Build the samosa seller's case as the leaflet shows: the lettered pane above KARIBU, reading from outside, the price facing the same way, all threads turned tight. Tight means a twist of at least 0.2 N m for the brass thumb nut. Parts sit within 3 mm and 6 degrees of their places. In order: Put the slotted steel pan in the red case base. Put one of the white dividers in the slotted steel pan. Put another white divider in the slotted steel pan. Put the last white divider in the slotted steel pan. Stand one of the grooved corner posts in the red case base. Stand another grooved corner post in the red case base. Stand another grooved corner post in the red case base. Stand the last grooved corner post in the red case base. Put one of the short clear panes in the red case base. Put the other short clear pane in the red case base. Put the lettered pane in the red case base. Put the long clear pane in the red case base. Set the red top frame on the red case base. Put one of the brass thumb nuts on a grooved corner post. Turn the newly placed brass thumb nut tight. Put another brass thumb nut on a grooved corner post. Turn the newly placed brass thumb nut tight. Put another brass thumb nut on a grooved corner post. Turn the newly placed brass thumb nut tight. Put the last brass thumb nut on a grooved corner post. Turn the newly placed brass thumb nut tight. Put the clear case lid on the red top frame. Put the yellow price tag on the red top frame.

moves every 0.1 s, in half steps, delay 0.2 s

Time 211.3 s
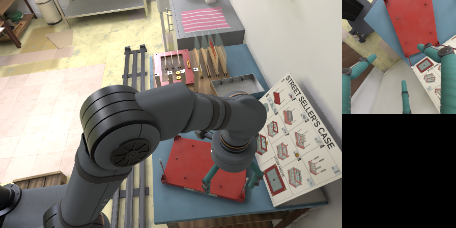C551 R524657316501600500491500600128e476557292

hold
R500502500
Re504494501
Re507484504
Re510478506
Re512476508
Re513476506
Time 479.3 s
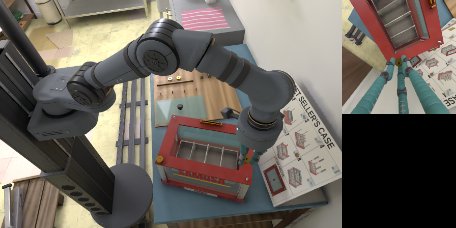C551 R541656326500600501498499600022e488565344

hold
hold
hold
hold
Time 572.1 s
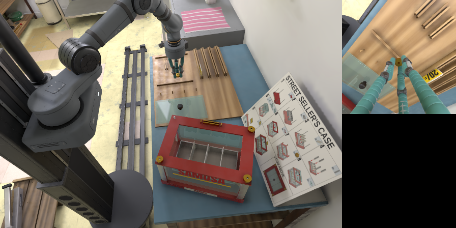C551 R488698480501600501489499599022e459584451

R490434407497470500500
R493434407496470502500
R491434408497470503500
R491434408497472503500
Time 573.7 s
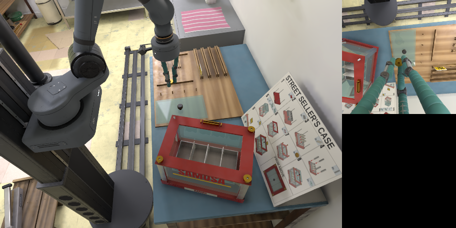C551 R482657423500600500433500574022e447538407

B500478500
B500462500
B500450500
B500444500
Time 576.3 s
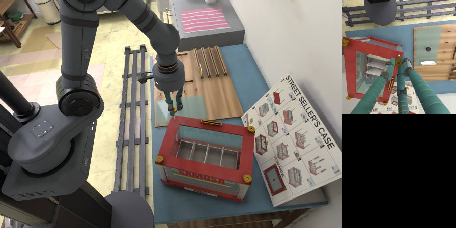C551 R486657384500600501433500574022e451538369

R497528500
R497520500
R500514500500496500500
R500506500500474500500
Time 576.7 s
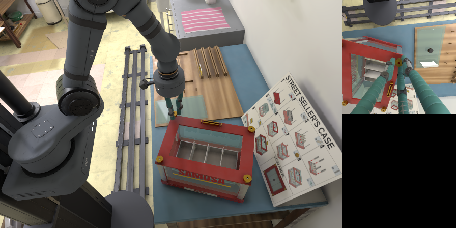C551 R485664384500600500433500574022e455541371

R502502501500452500500
R500500500500442500500
R499500502500440500500
R499500502500440500500
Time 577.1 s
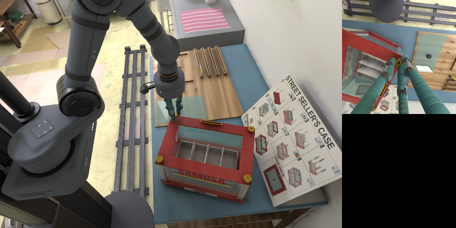C551 R485665384500600500414500552022e457541371

R500500500500440500500
R500500500502440501500
R498500499502440501500
R500500500500440500500
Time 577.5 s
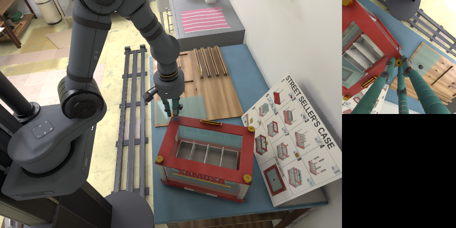C551 R485665384500600500401500514022e458541371

R500500500500440500500
R500500500500440500500
R501500498500440500500
R501500498500440500500
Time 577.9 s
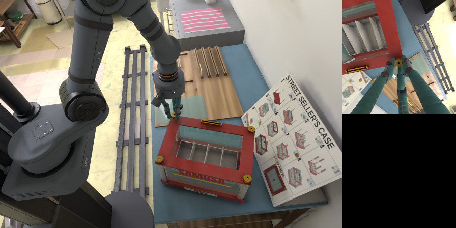C551 R485665384500600500405500470022e459541369

R502500501500440500500
R502500501500440500500
R502500501500440500500
R500500500503440500500
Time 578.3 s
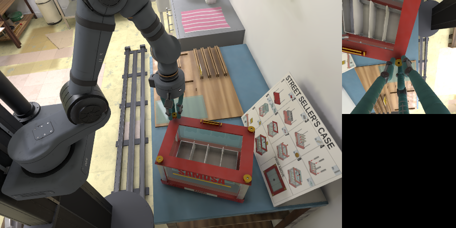C551 R485665384500600500431500427022e460541368

R500502500503440500500
R500502500500440500500
R500502500500444500500
R499502502500464500500
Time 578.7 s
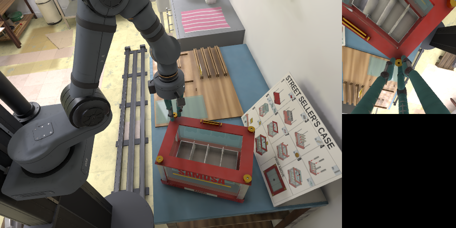C551 R485666384500600501465501406022e461541367

hold
hold
hold
R500504500
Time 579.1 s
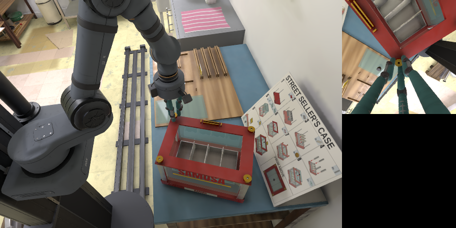C551 R485666384500600500486500401022e461541367

R500510500500508500500
R500508500500550500500
R500504503500594500500
R500504503500614500500
R500504503500620500500
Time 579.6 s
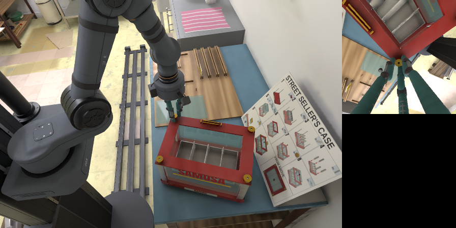C551 R485667384500600500462500408022e462542368

R500504503499620502500e491504516
R500504503499620502500
R500504503500620500500
R502504501500622500500
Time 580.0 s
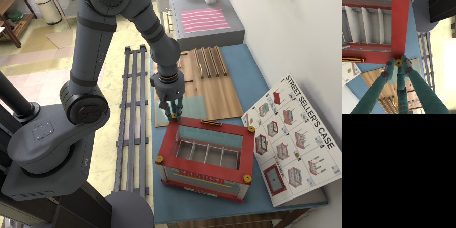C551 R485667384500600500409500459022e460542370

R500504500500622500500
R500504500500622500500
R500504500500620500500
R499504502500620500500
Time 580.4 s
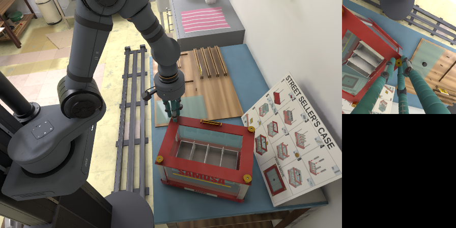C551 R485667384500600500411500545022e459542371

R499504502500620500500
R499504502499620502500
R499504502499622502500
R499504502500620500500
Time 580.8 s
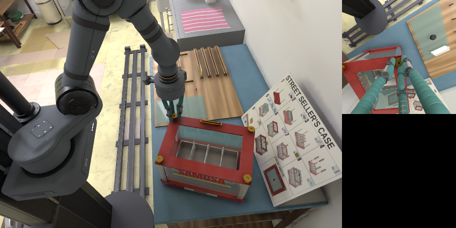C551 R485667384500600500478500598022e457543373

R499504502500620500500
R499504502499622502500
R499504502500620500500
R499504502500620500500
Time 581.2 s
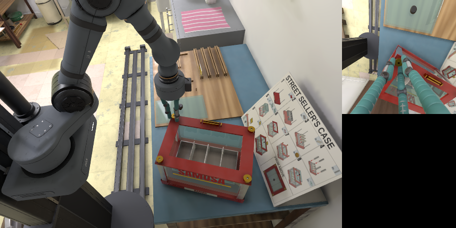C551 R485667384500600500562500578022e455544374

R497504503499620502500
R497504503499622502500
R497504503499622502500
R497504503499620502500
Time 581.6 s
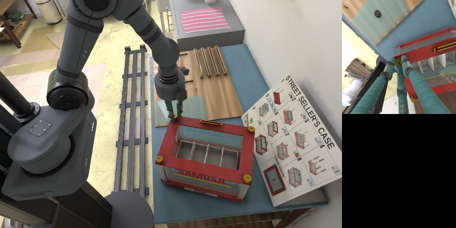C551 R486667384500600500600500502022e454545374

R497504503499620502500
R497504503499612502514
R499504504499572502500
hold
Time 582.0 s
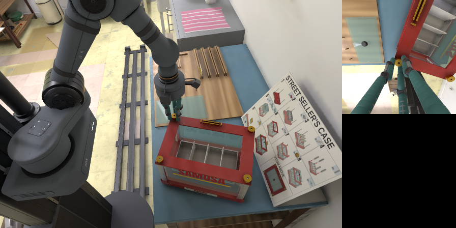C551 R485667384500600500564500423022e452546375

hold
R500500497500500500500
hold
R500500500
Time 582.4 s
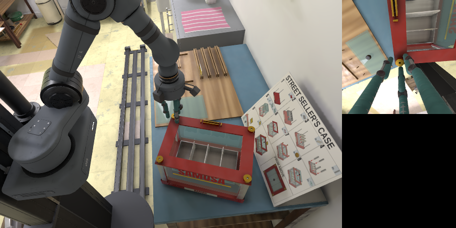C551 R485668385500600500537500407036e451546376

hold
hold
hold
R500500500500450500500
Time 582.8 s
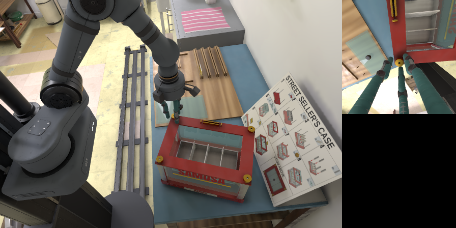C551 R485668384500600500537500407036e451546376

R500500500500402500500e499500502
R500500500501382498500
R500498500503380500500
R500498500502382501500
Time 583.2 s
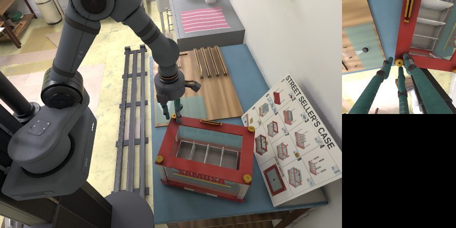C551 R485668384500600500567500426036e451546376

R501500498500382500500
R500502500500382500500
R497500500500380500500
R500498500502380501500
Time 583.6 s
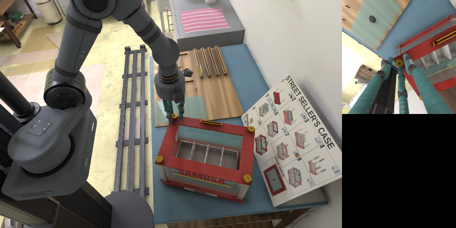C551 R485667384500600500599500516036e453545375

R501500498502382501500
R501500498502382501500
R500500500502382501500
R500500500503380500500
